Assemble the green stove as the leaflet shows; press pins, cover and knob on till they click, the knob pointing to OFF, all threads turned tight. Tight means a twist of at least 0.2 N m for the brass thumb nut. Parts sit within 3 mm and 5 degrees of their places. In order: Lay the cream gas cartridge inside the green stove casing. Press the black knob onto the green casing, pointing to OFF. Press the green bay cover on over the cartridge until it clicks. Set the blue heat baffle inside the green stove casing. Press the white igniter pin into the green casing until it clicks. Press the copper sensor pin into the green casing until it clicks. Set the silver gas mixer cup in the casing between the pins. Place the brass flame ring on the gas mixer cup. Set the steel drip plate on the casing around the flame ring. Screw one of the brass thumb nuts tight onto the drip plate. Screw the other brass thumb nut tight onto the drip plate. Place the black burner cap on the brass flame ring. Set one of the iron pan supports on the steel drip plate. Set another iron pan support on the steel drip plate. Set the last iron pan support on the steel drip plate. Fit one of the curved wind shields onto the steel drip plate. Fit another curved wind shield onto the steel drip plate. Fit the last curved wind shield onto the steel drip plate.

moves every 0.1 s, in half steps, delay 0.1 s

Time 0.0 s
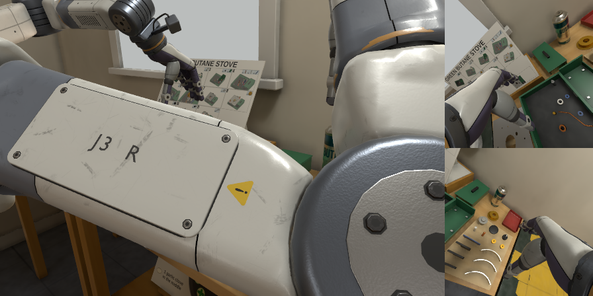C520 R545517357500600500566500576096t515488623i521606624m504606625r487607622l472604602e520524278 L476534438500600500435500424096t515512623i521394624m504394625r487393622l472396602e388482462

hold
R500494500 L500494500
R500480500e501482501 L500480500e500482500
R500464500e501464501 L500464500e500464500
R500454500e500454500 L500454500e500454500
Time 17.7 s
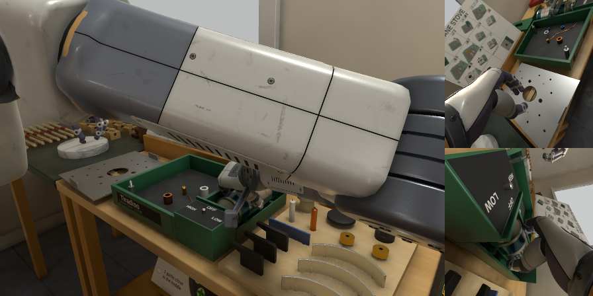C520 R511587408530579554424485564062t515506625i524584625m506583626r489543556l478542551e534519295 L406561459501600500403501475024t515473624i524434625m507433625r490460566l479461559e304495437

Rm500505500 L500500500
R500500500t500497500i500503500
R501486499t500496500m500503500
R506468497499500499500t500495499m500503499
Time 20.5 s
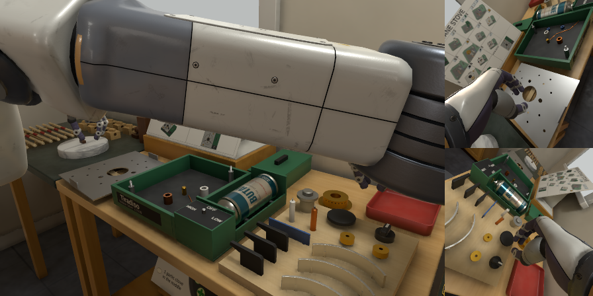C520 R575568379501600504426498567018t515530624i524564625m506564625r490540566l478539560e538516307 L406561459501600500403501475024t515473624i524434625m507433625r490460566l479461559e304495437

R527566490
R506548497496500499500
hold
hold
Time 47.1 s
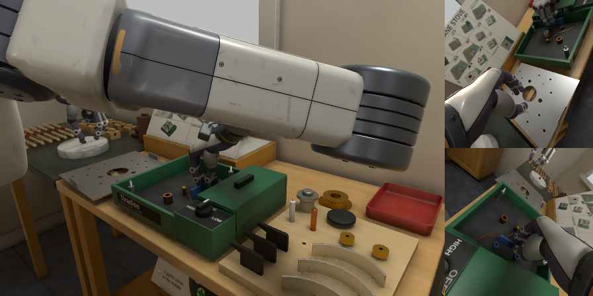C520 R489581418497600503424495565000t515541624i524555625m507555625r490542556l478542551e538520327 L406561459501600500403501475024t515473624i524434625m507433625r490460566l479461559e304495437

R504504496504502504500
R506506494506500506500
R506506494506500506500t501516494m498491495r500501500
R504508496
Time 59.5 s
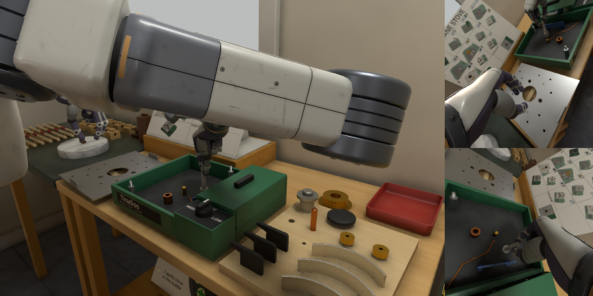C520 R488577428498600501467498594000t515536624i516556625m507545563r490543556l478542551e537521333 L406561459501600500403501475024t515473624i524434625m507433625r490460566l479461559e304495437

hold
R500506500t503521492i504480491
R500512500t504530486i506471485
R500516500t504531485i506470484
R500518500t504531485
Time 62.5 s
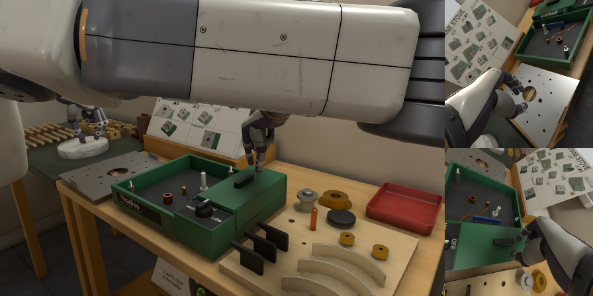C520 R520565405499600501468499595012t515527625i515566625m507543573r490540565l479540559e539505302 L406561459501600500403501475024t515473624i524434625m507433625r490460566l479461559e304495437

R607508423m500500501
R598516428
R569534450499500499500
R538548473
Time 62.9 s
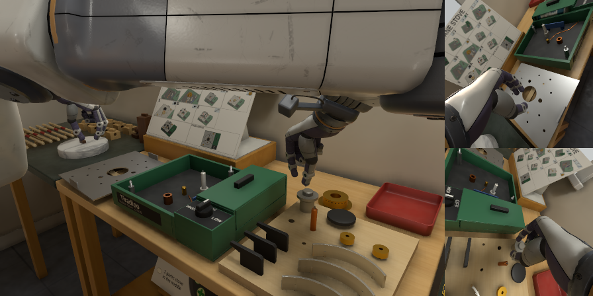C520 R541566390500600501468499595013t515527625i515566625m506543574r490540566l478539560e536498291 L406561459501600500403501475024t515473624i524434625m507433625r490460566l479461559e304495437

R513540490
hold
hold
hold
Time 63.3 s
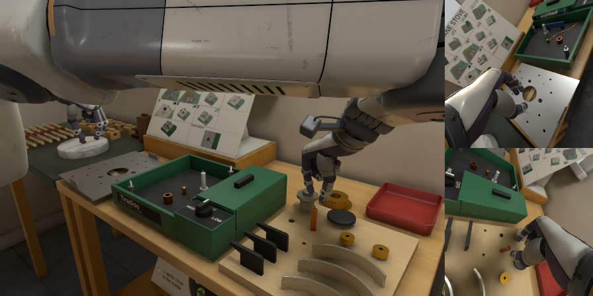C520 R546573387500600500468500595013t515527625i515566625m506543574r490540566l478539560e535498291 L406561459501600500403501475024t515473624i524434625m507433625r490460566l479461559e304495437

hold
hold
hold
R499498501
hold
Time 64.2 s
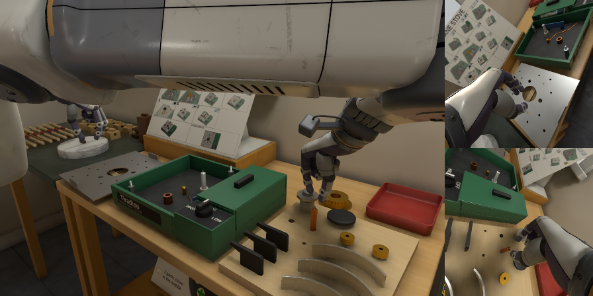C520 R546573387500600500468500595013t515527625i515566625m506543574r490540566l478539560e535498291 L406561459501600500403501475024t515473624i524434625m507433625r490460566l479461559e304495437

R501558499
R501550499
R500530500
hold
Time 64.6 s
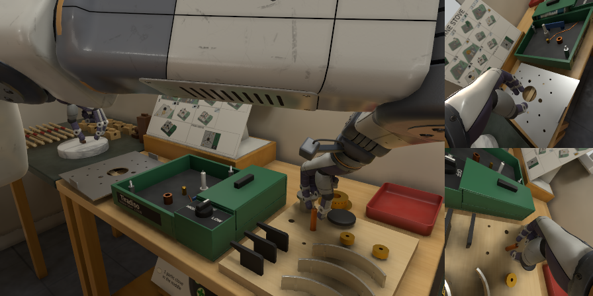C520 R546583387500600499467500594013t515527625i515566625m506543574r490540566l478539560e536501293 L406561459501600500403501475024t515473624i524434625m507433625r490460566l479461559e304495437

hold
hold
R500500500t500506500i500495500
hold
Rt500506500i500495500
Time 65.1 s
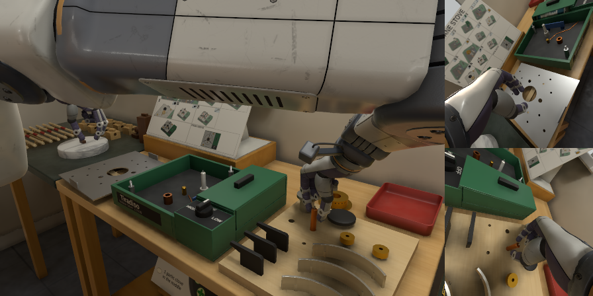C520 R546584387500600499467500594009t515530625i515564626m506543574r490540566l478539560e536502294 L406561459501600500403501475024t515473624i524434625m507433625r490460566l479461559e304495437

Rt500506500i501494500
Rt500505500i501495500
Rt500505500i501494500
Rt500504499i500496499
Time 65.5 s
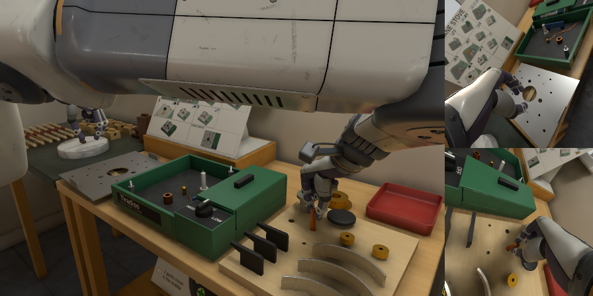C520 R546583387500600499467500594001t515535625i516559626m506543574r490540566l478539560e536502294 L406561459501600500403501475024t515473624i524434625m507433625r490460566l479461559e304495437

Rt501510496i501491496m500500498r500500498l501500498
Rt502516494i503485494m500500497r500500497
Rt502517493i503484493l501501497
Rt502517494i503483494m500500497r500500497
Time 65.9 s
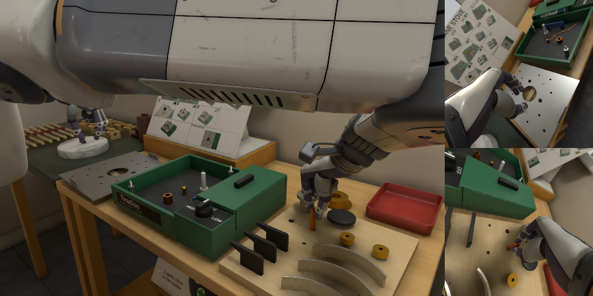C520 R546584387500600499467500594000t515537624i517558625m506544572r490540564l479539558e536502294 L406561459501600500403501475024t515473624i524434625m507433625r490460566l479461559e304495437

Rm500500497r500500497l501500497
R500484500t502517494i503483493m500500497l500500498
R500454500i502482493m500500497r500500497l500500498
R500418500t502518493m500500497l500500498
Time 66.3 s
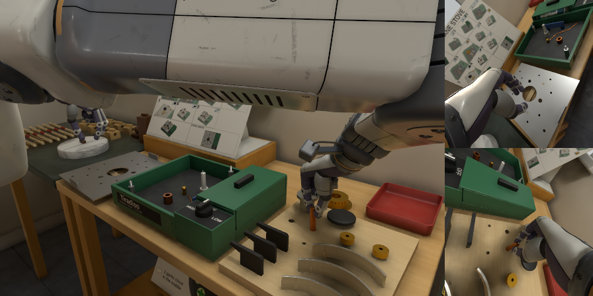C520 R546582387500600499467500594000t515537624i518557626m506544569r490540561l479540555e536502294 L406561459501600500403501475024t515473624i524434625m507433625r490460566l479461559e304495437

R497390500m500500497r500501497l500501498
R476386510m500500497l500501498
R442400525
R407434540m500500497r500501498l500501498
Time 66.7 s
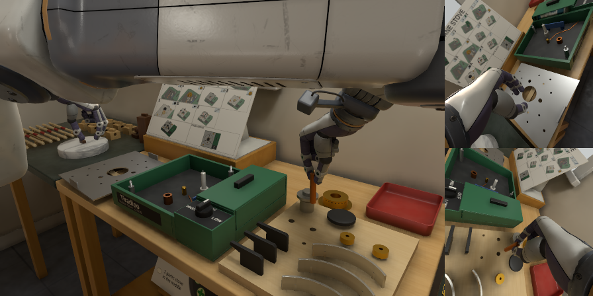C520 R543562388500600500467500594000t515537624i516557625m506544565r490541558l479541552e535497289 L406561459501600500403501475024t515473624i524434625m507433625r490460566l479461559e304495437

R382468552
R369492559
R365500560t503518493m500501499r499502499e522532561
R363500559e520534576
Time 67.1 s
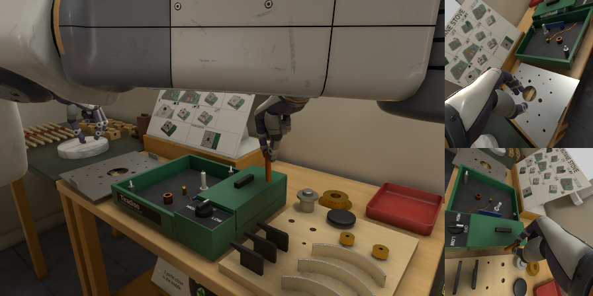C520 R520556398500600499467501594000t515537624i516557625m506544563r490542556l478541551e536499293 L406561459501600500403501475024t515473624i524434625m507433625r490460566l479461559e304495437

R363498559e519538592
R365502558e515546605
R365500561
R366502559
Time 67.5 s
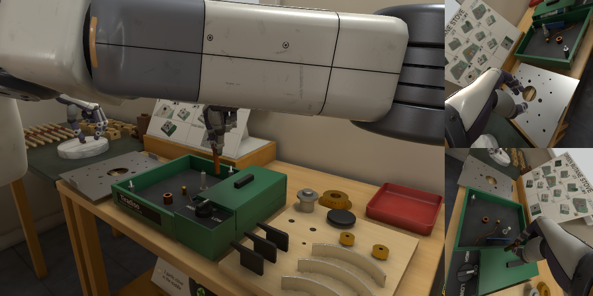C520 R490556410500600499467501594000t515537624i516557626m506545563r490543556l478542551e540509317 L406561459500600500403500475024t515473624i524434625m507433625r490460566l479461559e304495437

R368502558
R386524548
R417556536
R453582519
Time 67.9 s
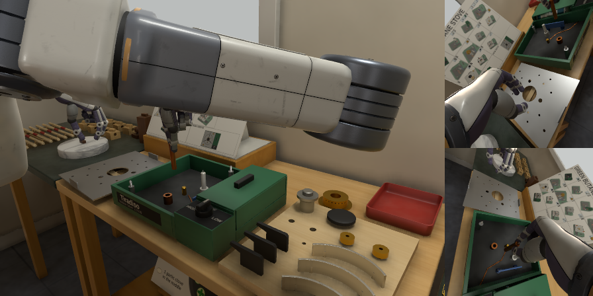C520 R469558419500600499467501594000t515537624i516557626m506545563r490543556l478542551e537517336 L406561459501600500403501475024t515473624i524434625m507433625r490460566l479461559e304495437

R482582507e487534507
R497562500e493520496
R501532499e499510493
hold
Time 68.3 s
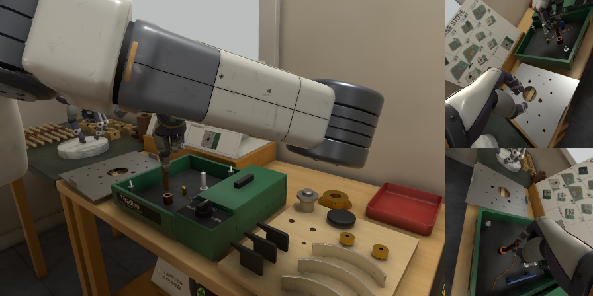C520 R465573421500600499467501594000t515537624i516557626m506545563r490543556l478542551e534525341 L406561459501600500403501475024t515473624i524434625m507433625r490460566l479461559e304495437

hold
hold
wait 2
R503500500501500501500
R503502500504500504500
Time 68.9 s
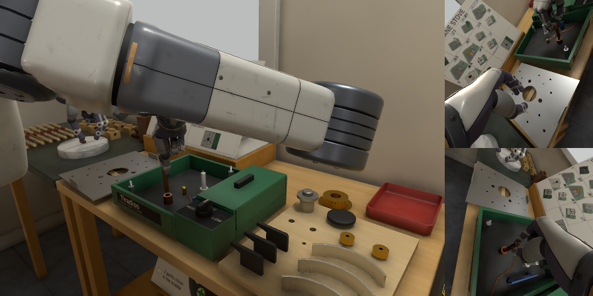C520 R465573420500600500467500594000t515537624i516557626m506545563r490543556l478542551e534525340 L406561459501600500403501475024t515473624i524434625m507433625r490460566l479461559e304495437

R503506497506500506500
R504506496509500506500
R503508497507500504500
R503508500
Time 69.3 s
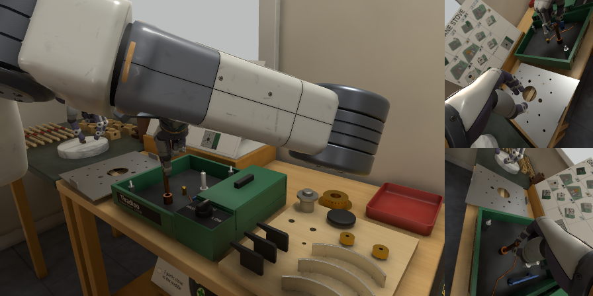C520 R466574420497600503467496594000t515537624i516557626m506545563r490543556l478542551e535526337 L406561459501600500403501475024t515473624i524434625m507433625r490460566l479461559e304495437

R500512500
R500512500
R500512500
R500510500
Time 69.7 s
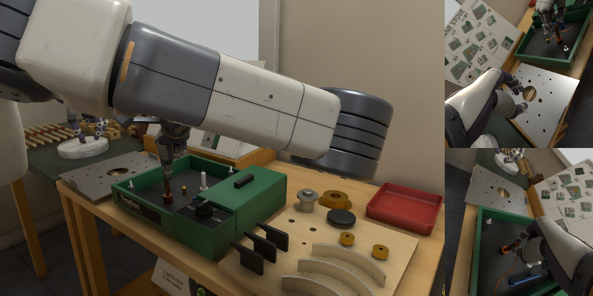C520 R466576420496600505467494594000t515537624i516557626m506545563r490543556l478542551e534527336 L406561459501600500403501475024t515473624i524434625m507433625r490460566l479461559e304495437

R500508500
hold
hold
hold
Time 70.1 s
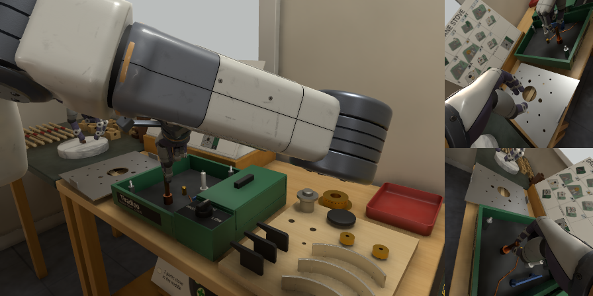C520 R466577420496600505467494594000t515537624i516557626m506545563r490543556l478542551e534527336 L406561459501600500403501475024t515473624i524434625m507433625r490460566l479461559e304495437

R500506500t504526489i505474487
R500512500t505531485i507469483
R500516500t505532485i507468483
R501518499
R501522499
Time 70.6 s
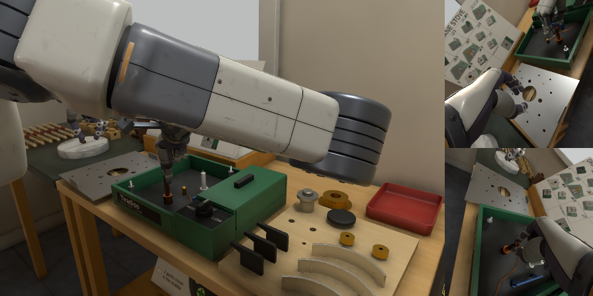C520 R466579420496600505467494594000t515538624i516557625m506545563r490543556l478542551e534528335 L406561459501600500403501475024t515473624i524434625m507433625r490460566l479461559e304495437

R501518501
R500520500
R501522499
R501522499
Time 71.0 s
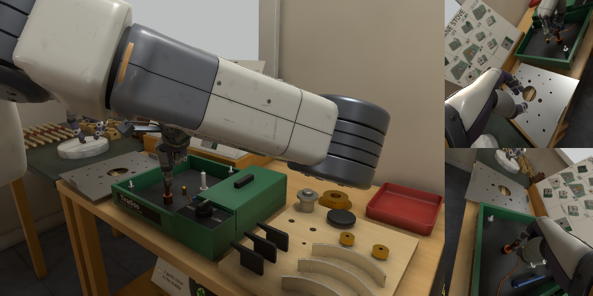C520 R466580420496600506467493594000t515538624i516557625m506545563r490543556l478542551e534529335 L406561458501600500403501475024t515473624i524434625m507433625r490460566l479461559e304495437

hold
Rt504532484
hold
hold
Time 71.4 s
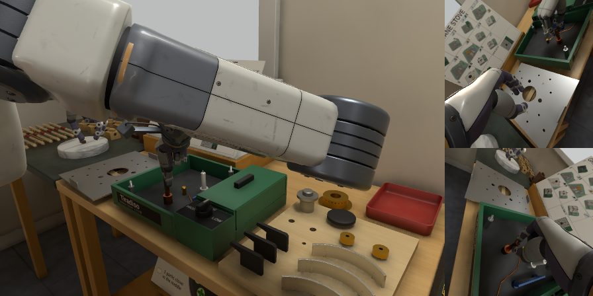C520 R466580420496600506467493594000t515538624i516557625m506545563r490543556l478542551e534529335 L406561458501600500403501475024t515473624i524434625m507433625r490460566l479461559e304495437

Rt505535481i507465480
R503522497t506536481i508464479
hold
hold
hold
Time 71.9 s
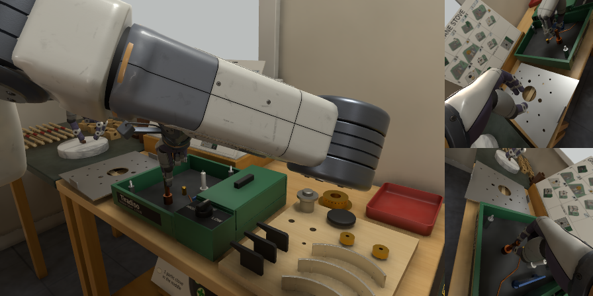C520 R466580421496600506467493594000t514539624i516557625m506545563r490543556l478542551e534529335 L406561458501600500403501475024t515473624i524434625m507433625r490460566l479461559e304495437

R503522497
R503524497
hold
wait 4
R496508496499500501500t509528484
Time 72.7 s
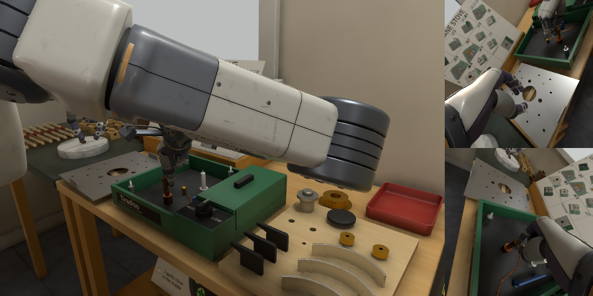C520 R467582421496600505467494594000t511546621i517552624m506545563r490543556l478542551e534530335 L406561459501600500403501475024t515473624i524434625m507433625r490460566l479461559e304495437

R496508496t504497503i499506502m500499512r500497510l501498509
R499498499500500500500t505506498i501493497m500499510r500497509l501498508
R500498500t507520491i504479490m500499506r500499505l501499504
Rt508532481i507467479m500500497r500501498l500500498
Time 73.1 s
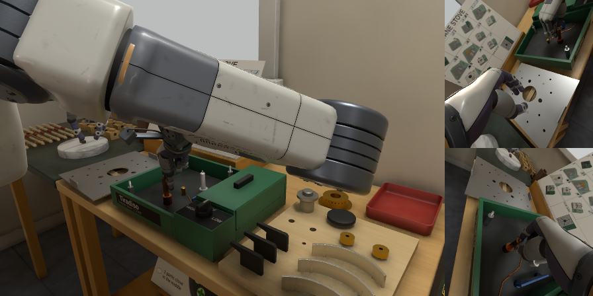C520 R466583420496600505467494594000t512544623i516554625m506543571r490540563l479539557e533530335 L406561459501600500403501475024t515473624i524434625m507433625r490460566l479461559e304495437

Rt508531482i507468480m500500497r500500497l501500497
Rm500500497r500500497l501501498
Rt510524485i506473483m500500497r500501497l501501498
Rt509515491i505483490m500500498r500500498l500500498
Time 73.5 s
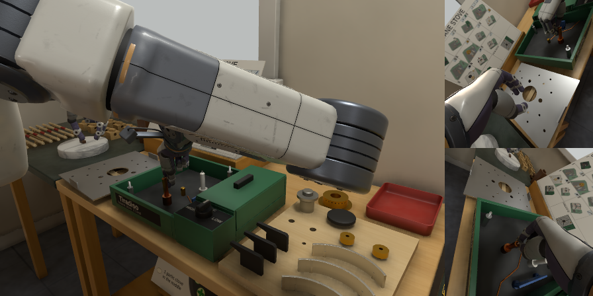C520 R467583421496600505467494594000t509554618i518545621m506544568r490541561l479540555e533530335 L406561459501600500403501475024t515473624i524434625m507433625r490460566l479461559e304495437

R496498493t507507495i503491495m500499499r500499500l500499500
R494498494t505489502i501508503m500499503r500498503l501499502
Rt504475505i500522506r500500507l500499506
R496500496t504474505i500523506m500501504r500500506
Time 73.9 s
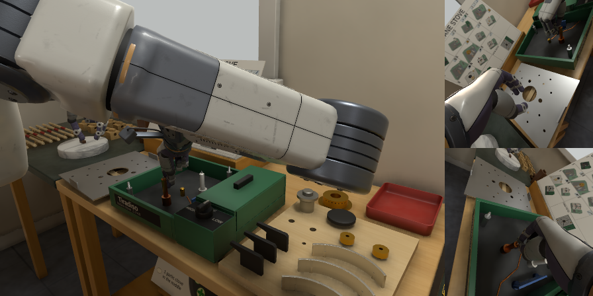C520 R466583420496600505467494594000t508552618i518545621m506544568r490540560l479539554e533530335 L406561459501600500403501475024t515473624i524434625m507433625r490460566l479461559e304495437

R497498497i500521506m500500505l500500503
R499496499t501491501i499507501l500500501
R500482500t501497501
R500466500
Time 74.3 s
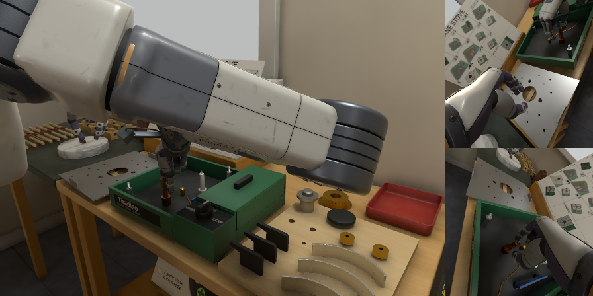C520 R466583420496600505467494594014t512527622i518568627m506544574r490540566l479539559e533530335 L406561459501600500403501475024t515473624i524434625m507433625r490460566l479461559e304495437

R500446500t502500501i499500499
R500438500501500501500
R503438497516500510500t501501501i498500500
R506446494528500520500i499500500
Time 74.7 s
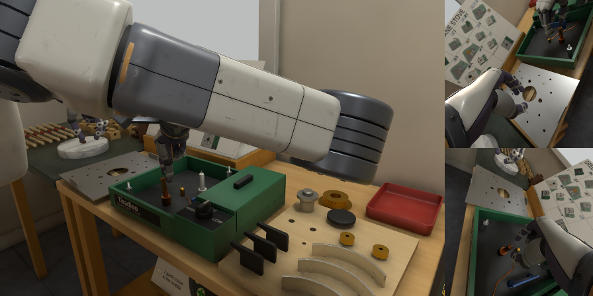C520 R466574420495600505467494594014t514526623i517567626m506544575r490540566l478539559e535527335 L406561459501600500403501475024t515473624i524434625m507433625r490460566l479461559e304495437

R506466491534500522500t501501501i499499500
R504486490531500520500i499499499
R501500496520500511500
R499502499509500506500
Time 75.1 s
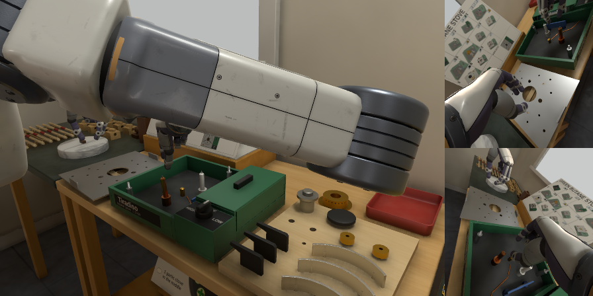C520 R466566419483595524470471591013t515527625i515567626m506544575r490540566l478539559e536525323 L406561459501600500403501475024t515473624i524434625m507433625r490460566l479461559e304495437

hold
hold
hold
hold
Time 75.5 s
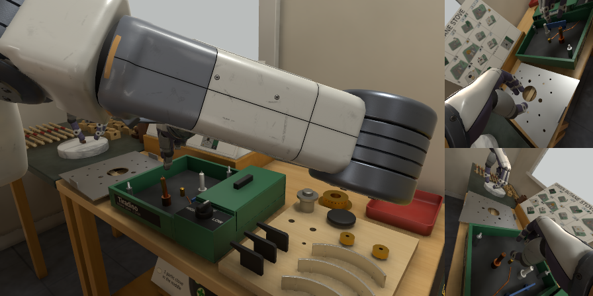C520 R466566419481594528471467590013t515527625i515566625m506544575r490540566l478539559e536525321 L406561459501600500403501475024t515473624i524434625m507433625r490460566l479461559e304495437

hold
R500502500
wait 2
R501500499
hold
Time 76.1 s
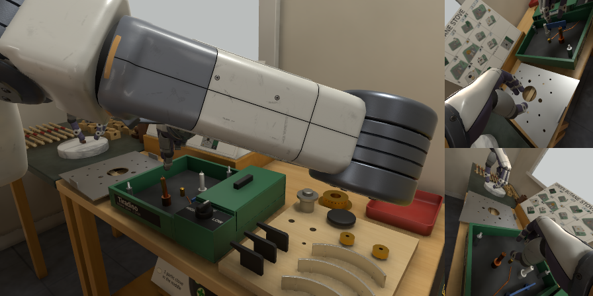C520 R466566419481594528471467590013t515527625i515566625m506544575r490540566l478539559e536525321 L406561459501600500403501475024t515473624i524434625m507433625r490460566l479461559e304495437

hold
Rt503501500i500504501
Rt526513498i499518501m499501513r500500502l501500501
Rt546531486i500548493m497523542r499507531l500499511
Rt548549470i507562480m496573547r494546554l493519539
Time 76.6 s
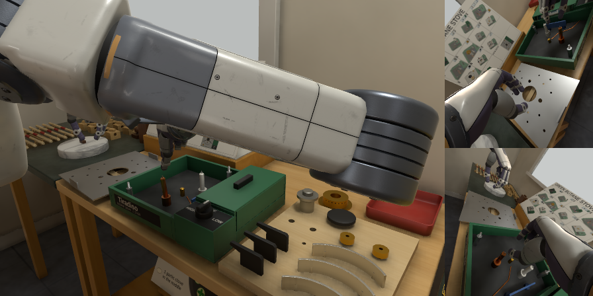C520 R466566419481594528471467590013t529533625i515577627m506544582r490540567l479539560e536525321 L406561459501600500403501475024t515473624i524434625m507433625r490460566l479461559e304495437

Rt525558457i511556472m497603516r493591538l485560540
Rt498550461i509529481m501584490r496595504l478577517
Ri506511491r495560482l484564490
Rt491511492i502501499m502512489r499520486l494527486
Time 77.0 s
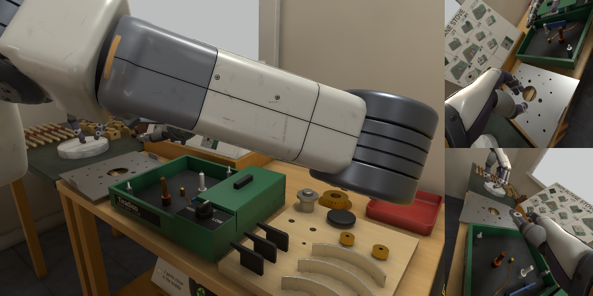C520 R466566419481594528471467590030t566596579i524639602m503645611r484630610l461602601e536525321 L406561459501600500403501475024t515473624i524434625m507433625r490460566l479461559e304495437

Rt496496504i496482515m500486509r499501498l500508493
Rt495481512i491450527m499436518r501460517l503486509
Rt485467513i492421523m501402490r505415502l510448512
Rt473457504i496430510m502415457r507409468l517425485
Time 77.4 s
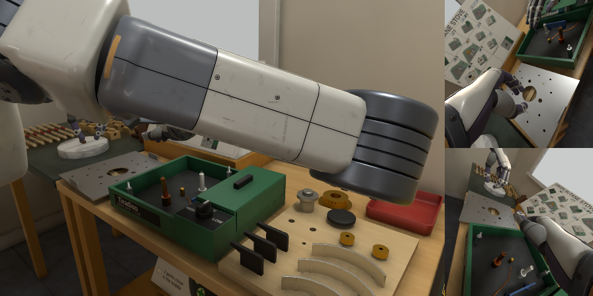C520 R466566419481594528471467590000t552586587i517595627m500587624r485599620l462600601e536525321 L406561459501600500403501475024t515473624i524434625m507433625r490460566l479461559e304495437

Rt469459494i500458499m506457451r505443449l515439462
Rt480473493i500485497m503491477r503481460l512472462
Rt488486495i500493498m500498493
Rt495498497m500499497r500499495l501499494
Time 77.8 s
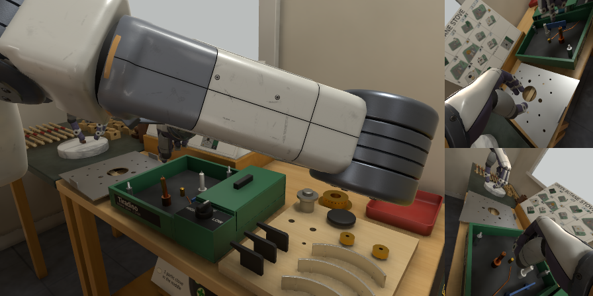C520 R466566419481594528471467590000t525547582i516552626m507544578r490541569l478538565e536525321 L406561459501600500403501475024t515473624i524434625m507433625r490460566l479461559e304495437

R497506497t497499499l500500496
R491522489500498500500t499499499i500499500l500501496
R489532486500496500500t499499500l500501498
R491532489
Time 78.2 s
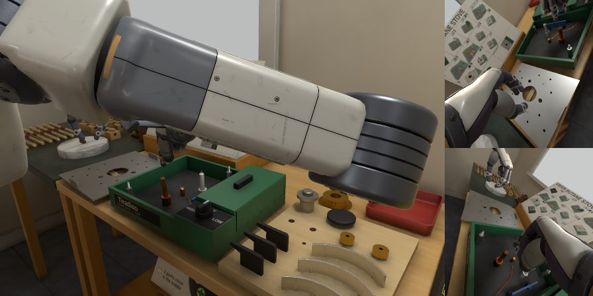C520 R465569418480594528470467590000t522545580i517548625m506543574r490540567l478538560e536526320 L406561459501600500403501475024t515473624i524434625m507433625r490460566l479461559e304495437

R499522496
hold
R500504500
hold
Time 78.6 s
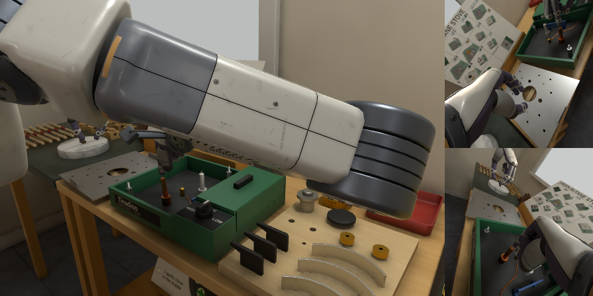C520 R464572417480594528469467589000t521545580i517548625m506543574r490540567l478539560e535528319 L406561459501600500403501475024t515473624i524434625m507433625r490460566l479461559e304495437

hold
R501506499
R501510499
R501514499
R501516499i500499500
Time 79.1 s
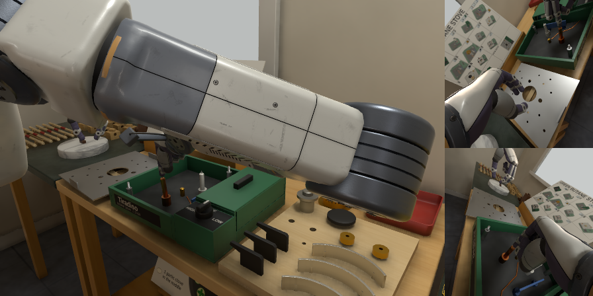C520 R464573417480594528469467589000t521545580i517548625m506543574r490540567l478539560e535528319 L406561459501600500403501475024t515473624i524434625m507433625r490460566l479461559e304495437

R501520499
R501524499
R501528499
R501534499
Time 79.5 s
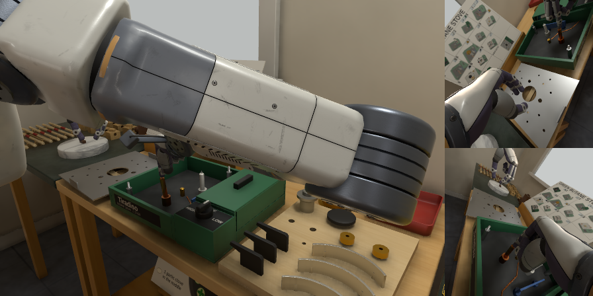C520 R464574417480593529469466589000t521545580i517548625m506543574r490540567l478539560e535528318 L406561458501600500403501475024t515473624i524434625m507433625r490460566l479461559e304495437

R503538497496500499500
R503542497
R503542497i500499500
Ri500499500
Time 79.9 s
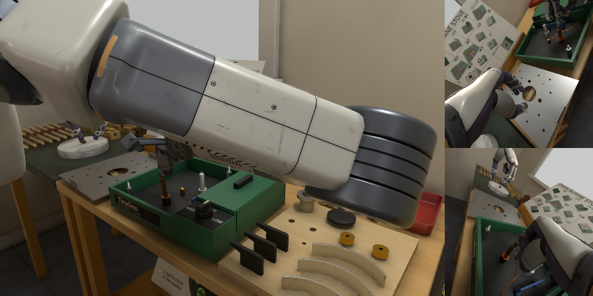C520 R464574416479593531468464588000t521544580i517549625m506543574r490540567l478539560e535529318 L406561458501600500403501475024t515473624i524434625m507433625r490460566l479461559e304495437

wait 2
R503544500
R504548499i501497499
R503552497
R501550499
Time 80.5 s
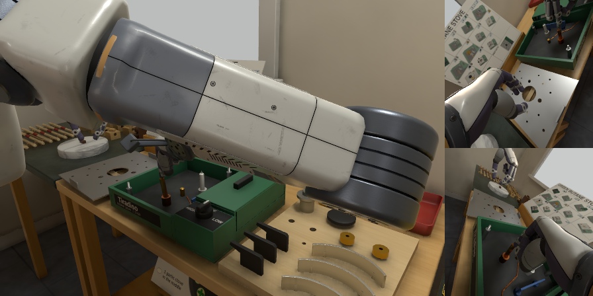C520 R465575416480593531468464588000t521544580i517550625m506543574r490540567l478539560e535529317 L406561458501600500403501475024t515473624i524434625m507433625r490460566l479461559e304495437

hold
hold
R499550496
R500554494i501496499
